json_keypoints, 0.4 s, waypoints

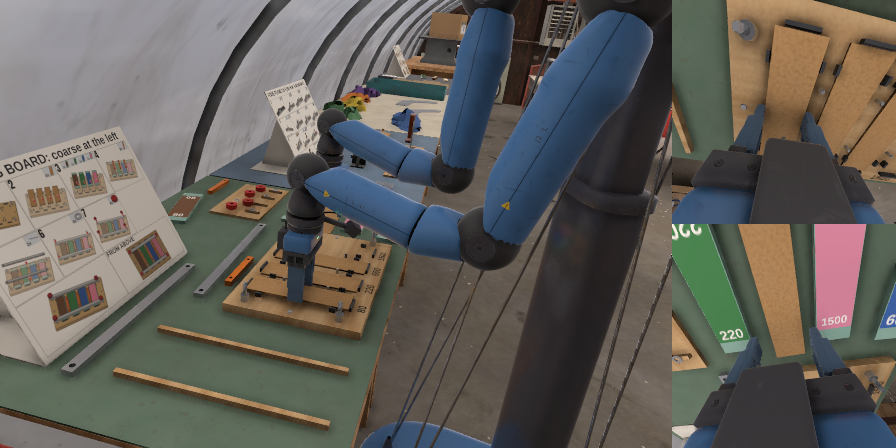R 342 -417 46, 0 0 -100, -95 30 0, 70. L 419 -19 38, 0 0 -100, -33 -94 0, 53. Base. Camera 481 842 530, -13 -92 -38, -99 10 9
{"right": {"points": [341.7, -416.7, 166.4, 384.5, -430.2, 46.4, 298.8, -403.6, 46.4]}, "left": {"points": [419.5, -19.4, 158.0, 407.4, -53.2, 37.9, 431.5, 15.5, 38.1]}, "base": [0.0, 0.0, 0.000]}

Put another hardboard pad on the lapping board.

{"left": {"points": [419.8, -19.6, 150.7, 409.5, -48.7, 30.6, 430.1, 10.7, 30.9]}, "base": [0.4, 0.0, 0.001]}
